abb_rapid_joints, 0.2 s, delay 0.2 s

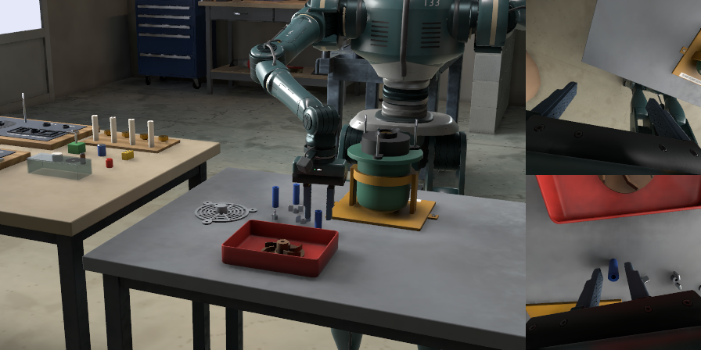R joints 72 19 -91 57 -101 76 39, 569 -138 44, 0 0 -100, 2 -100 0, 36. L joints 18 110 -8 128 112 -87 33, 299 373 310, 0 0 -100, 0 -100 0, 110. Torso joints 427. Base. Camera 2080 114 599, -93 -23 -29, -24 97 0
T_ROB_R: MoveAbsJ [72.5,18.8,-91.3,57.5,-100.6,75.5,39.3], vmax, fine, tool0;
T_ROB_R: g_MoveTo 35.6;
T_ROB_L: MoveAbsJ [17.8,110.3,-7.7,128.2,111.9,-86.5,33.2], vmax, fine, tool0;
T_ROB_L: g_MoveTo 110.0;
Set_torso [427.2];
Set_base [0.0,0.0,0.0];

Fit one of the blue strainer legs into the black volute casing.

T_ROB_R: g_MoveTo 1.8;
Set_base [0.1,0.0,0.0];
